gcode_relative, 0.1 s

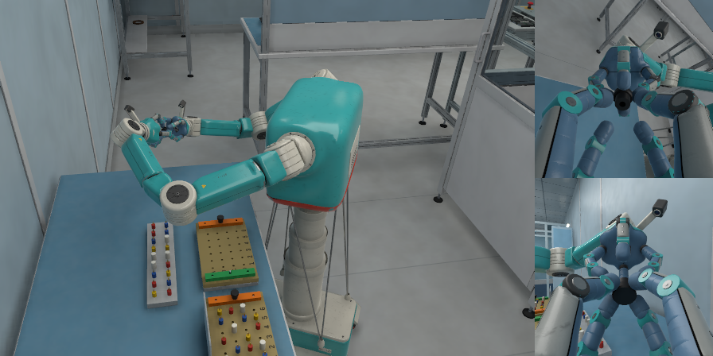R 499 116 232, 0 92 40, 70 29 -65, 17, tips 0 -14 123, 15 0 124, 0 16 124, -16 0 123. L 498 155 249, 0 -91 -42, -1 -42 91, 32, tips 0 22 123, 22 0 123, 0 -23 124, -23 0 123. Base. Camera -235 1427 1045, 23 -80 -56, -95 -30 4

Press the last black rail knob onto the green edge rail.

T1 G91 G1 X0.3 Y-10.4 Z-3.0 A-2.9 B-0.2 C0.1 S2.4
T2 G91 G1 X-1.4 Y8.7 Z3.1 A1.1 B-0.1 C0.0 S32.1
